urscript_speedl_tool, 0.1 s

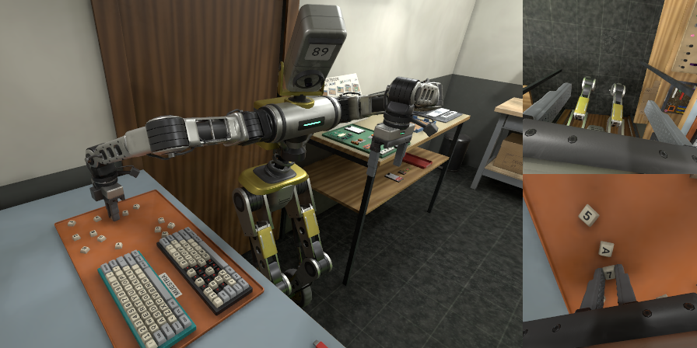R -443 602 805, 0 100 -1, 74 -1 -67, 17. L 359 376 768, 0 100 0, -82 0 -57, 110. Base. Camera 619, 2 47 88, 100 -4 0

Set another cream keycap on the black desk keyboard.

speedl(in_tool([0.000, 0.000, 0.000, 0.00, 0.00, 0.00]), a=5) # right
rq_move(230) # right
speedl(in_tool([0.000, 0.000, 0.000, 0.00, 0.00, 0.00]), a=5) # left
rq_move(0) # left
set_base([0.000, 0.000, 0.00])
